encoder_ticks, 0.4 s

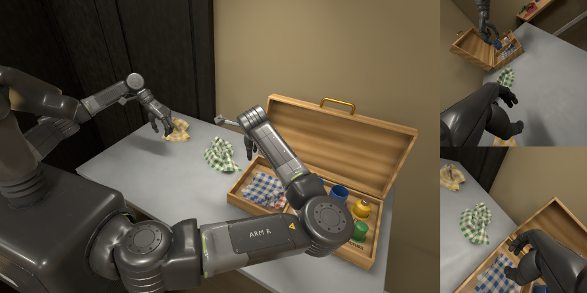R joints 88 58 -73 107 67 -76 43, 527 -259 173, 0 0 -100, 99 11 0, 30, tips 15 24 124, 24 70 125, 6 69 125, -10 40 66, -21 39 59. L joints 83 30 -66 60 105 -85 -62, 577 152 122, 0 1 -100, 1 100 1, 36, tips 15 -21 124, 23 -73 125, 6 -73 125, -10 -40 66, -21 -39 60. Torso joints 278. Base. Camera -127 -432 724, 72 32 -62, 40 -92 -1
3053,2712,1223,3268,2806,1186,2534,30,15,24,124,24,70,125,6,69,125,-10,40,66,-21,39,59,2992,2388,1299,2728,3244,1086,1338,36,15,-21,124,23,-73,125,6,-73,125,-10,-40,66,-21,-39,60,278,0,0,2048

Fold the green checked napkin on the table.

3071,2689,1204,3316,2810,1178,2566,30,15,24,124,24,69,126,7,69,125,-10,40,66,-21,39,59,2993,2389,1300,2730,3244,1085,1340,36,15,-22,124,23,-72,125,6,-73,125,-10,-41,66,-21,-39,60,277,28,-5,2012
